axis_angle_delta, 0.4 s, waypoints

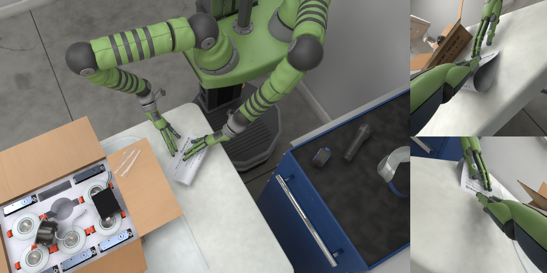R 127 -484 717, 20 -12 -97, 98 8 20, 33, tips 63 122 84, 27 164 109, 4 176 115. L 318 -321 740, 21 -17 -96, 19 97 -13, 31, tips 63 -122 85, 27 -162 112, 4 -174 119. Camera 768 -586 2061, -37 19 -91, 46 89 0

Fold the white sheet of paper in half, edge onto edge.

right position: -0.2 0.0 -0.2; rotation: -0.08 0.99 0.09 1.3; gripper: 1.8; thumb: 0.0 0.0 0.0; index: 0.2 -0.5 0.6; middle: -0.1 -0.5 0.7
left position: 0.0 0.0 0.0; thumb: 0.1 0.0 0.0; index: 0.0 0.0 0.0; middle: 0.0 0.1 0.0
